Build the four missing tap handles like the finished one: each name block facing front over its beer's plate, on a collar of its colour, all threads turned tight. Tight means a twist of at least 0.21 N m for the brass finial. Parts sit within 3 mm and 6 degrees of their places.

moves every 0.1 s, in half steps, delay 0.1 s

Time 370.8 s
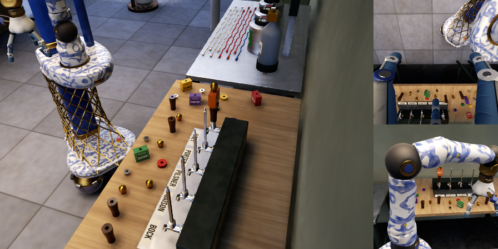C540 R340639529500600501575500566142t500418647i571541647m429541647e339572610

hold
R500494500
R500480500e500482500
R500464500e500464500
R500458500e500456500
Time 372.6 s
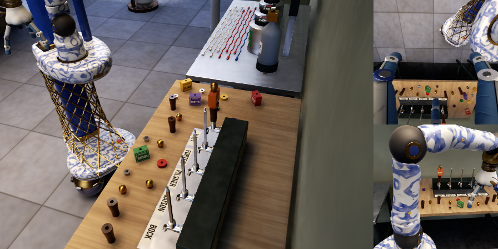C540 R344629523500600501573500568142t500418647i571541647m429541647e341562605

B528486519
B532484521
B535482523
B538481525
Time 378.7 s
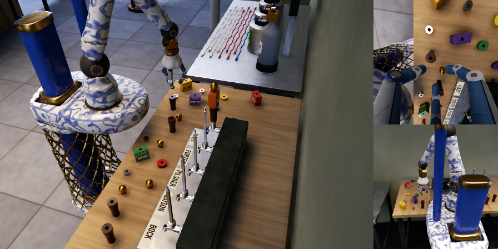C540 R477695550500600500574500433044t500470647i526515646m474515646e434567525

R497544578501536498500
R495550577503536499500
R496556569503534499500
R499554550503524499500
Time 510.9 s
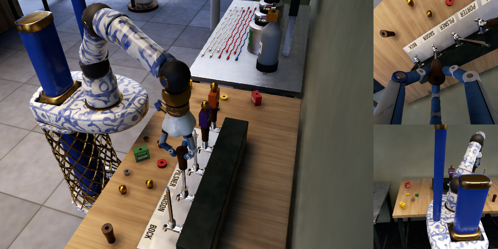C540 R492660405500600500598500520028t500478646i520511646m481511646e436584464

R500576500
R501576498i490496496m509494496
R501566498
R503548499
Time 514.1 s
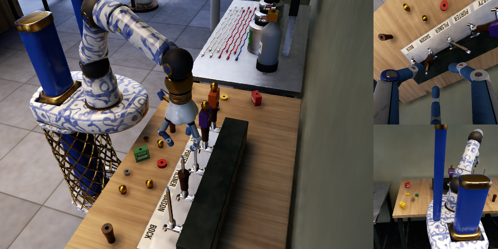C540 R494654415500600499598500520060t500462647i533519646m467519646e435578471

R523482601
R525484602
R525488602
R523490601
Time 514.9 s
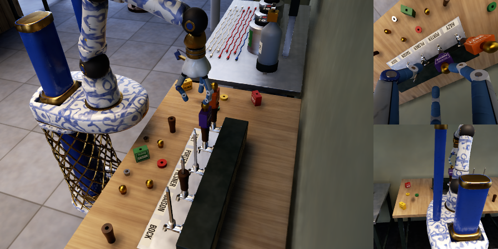C540 R505648461500600499598500520060t500462647i533519646m467519646e431567493

R525500602
R524500604
R522500603504498500500
R522500603
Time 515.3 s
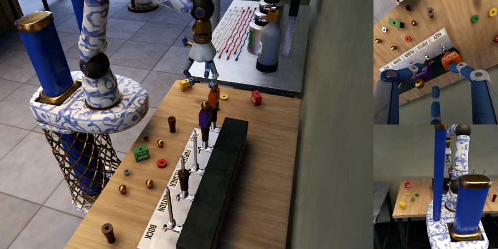C540 R510648484500600499598500520060t500462647i533519646m467519646e432566499

R523512597
R523534588
R520556576
R516574565e538518498
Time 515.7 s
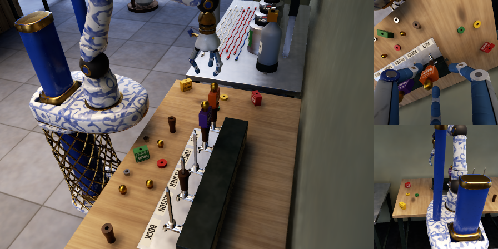C540 R516653507500600500598500521060t500462647i533519646m467519646e439568503

R514584560e544522496
R514586555
R513586557
R513586557
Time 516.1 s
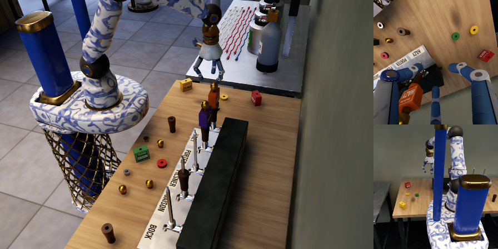C540 R519669519500600500598500521060t500462647i533519646m467519646e447572503

R513588557
R514586555
R513586557
R513586557500502500500
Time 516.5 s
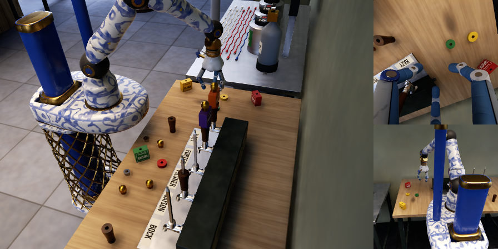C540 R521689532500600500598500521060t500462647i533519646m467519646e459580507

R513586557
R514586555
R513572548
R510554536
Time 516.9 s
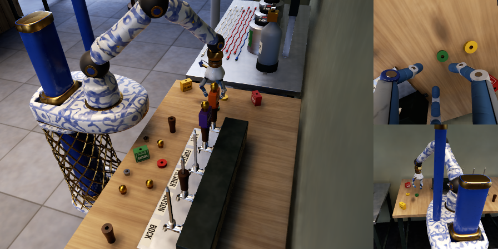C540 R525711546499600500598501520060t500462647i533519646m467519646e473595517

R506532520
R501512507
hold
R500498500
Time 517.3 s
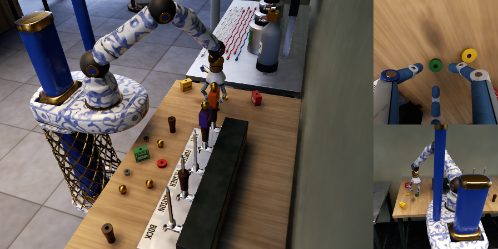C540 R526717550500600500598500520060t500462647i533519646m467519646e475598519

hold
hold
hold
R502518496t500501500i499499500m501500500
R505540494t500505499i494497499m505497499
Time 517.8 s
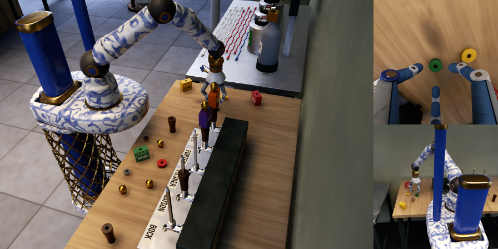C540 R526717550500600500598500520060t500462647i533519646m467519646e475598519

R507550494t500502500i498499500m502499500
R504550497t500502500i497499500m503499500
R500542500t500505499i494496499m506496499
R500528500t500501500i501500500m500500501
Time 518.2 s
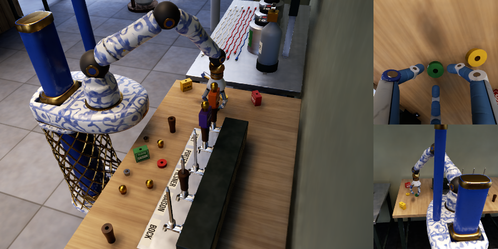C540 R527727549499600500598501520054t500465646i530517646m470518646e479604520

R500512500t500499500
Rm497502501
R498500499
hold
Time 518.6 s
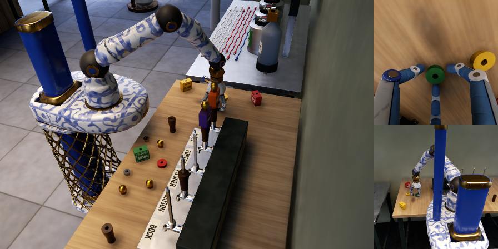C540 R527731549500600500598500520053t500466646i530517646m470517647e481607521

Rt500502501i498499501m503498500
Rt500504501i496498501m505497500
Rt500505500i496498500
Rt500506500i495497500m505497500
Rt500506500i495497500m505497500
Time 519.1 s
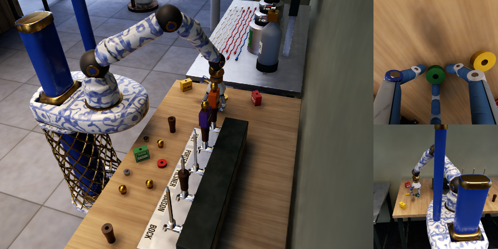C540 R526731549500600500598500520047t500468647i528516647m474515647e481607521

Rt500506500m505497500
Rt500506500i495497500m505497500
Rt500502499i498499499m502499499
Rt500505498i493496497m506496497
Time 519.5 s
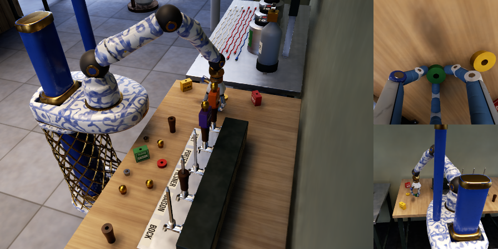C540 R526731549500600500598500520037t500474647i524514647m478513647e481607521

Rt500508496i489494495m510494495
R500496500t500509496i488493495m512493495
R501476498
R498454495
